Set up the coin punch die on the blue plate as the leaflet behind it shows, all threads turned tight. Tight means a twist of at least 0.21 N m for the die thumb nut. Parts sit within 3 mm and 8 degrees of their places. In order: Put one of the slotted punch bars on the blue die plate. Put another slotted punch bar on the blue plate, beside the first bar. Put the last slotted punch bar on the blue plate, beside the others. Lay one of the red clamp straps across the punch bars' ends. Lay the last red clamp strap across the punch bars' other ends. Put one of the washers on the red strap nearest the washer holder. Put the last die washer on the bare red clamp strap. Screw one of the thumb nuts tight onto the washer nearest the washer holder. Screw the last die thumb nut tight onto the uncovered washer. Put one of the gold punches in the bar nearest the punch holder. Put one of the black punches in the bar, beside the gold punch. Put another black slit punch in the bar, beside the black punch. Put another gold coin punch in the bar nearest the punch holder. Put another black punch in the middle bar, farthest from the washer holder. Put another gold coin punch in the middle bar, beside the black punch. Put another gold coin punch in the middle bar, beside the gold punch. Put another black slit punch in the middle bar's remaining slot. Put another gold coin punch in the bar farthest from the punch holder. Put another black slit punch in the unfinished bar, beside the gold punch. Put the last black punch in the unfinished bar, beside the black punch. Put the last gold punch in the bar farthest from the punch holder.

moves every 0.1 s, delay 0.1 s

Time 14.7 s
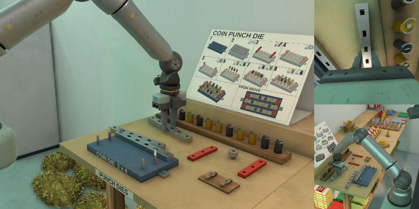C517 R510598502499600500583501556026e446481473

R482474468500497500500e485470476
R478477463500496500500
R477480460500496500500
R476482458500496500500
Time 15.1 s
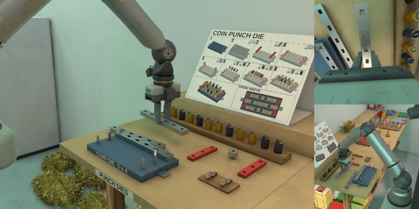C517 R503587489500600501580500560026e440468464

R476484458500496500500
R476485458499496500500
R475486458499496501500
R475488458500496501500
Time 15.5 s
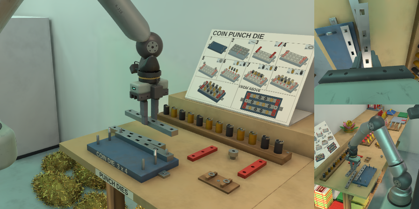C517 R493581470501600500576499565026e431457453

R477492460500497500500
R480497466500497500500
R487503477
R494510489500499500500
